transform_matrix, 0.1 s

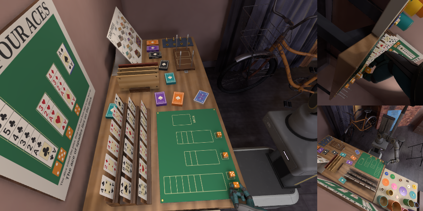R 438 230 850, -1 -98 -21, 100 -1 0, 7, tips 12 27 104, 13 54 105, 6 38 53. Base. Camera 702 379 1524, 1 -64 -77, -100 4 -4
matrix: -0.002 1.000 -0.007 0.438 0.211 -0.007 -0.978 0.230 -0.978 -0.003 -0.211 0.850; gripper: 0.007; thumb: 0.012 0.027 0.104; index: 0.013 0.054 0.105; middle: 0.006 0.038 0.053
base: 0.000 0.000 0.000

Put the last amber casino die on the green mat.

matrix: -0.002 1.000 0.000 0.439 0.211 0.001 -0.978 0.232 -0.978 -0.002 -0.211 0.839; gripper: 0.000; thumb: 0.012 0.033 0.102; index: 0.014 0.046 0.103
